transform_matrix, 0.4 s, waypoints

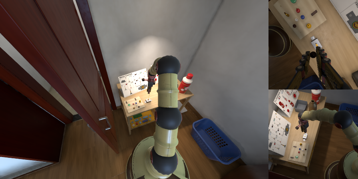R 599 -297 220, 0 1 -100, 81 -58 0, 17. Camera 50 153 1002, 61 -29 -74, -43 -90 0
matrix: 0.581 0.814 0.000 0.599 0.814 -0.581 0.008 -0.297 0.006 -0.005 -1.000 0.220; gripper: 0.017

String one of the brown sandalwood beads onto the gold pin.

matrix: 0.576 0.818 0.000 0.599 0.818 -0.576 0.003 -0.329 0.003 -0.002 -1.000 0.211; gripper: 0.000
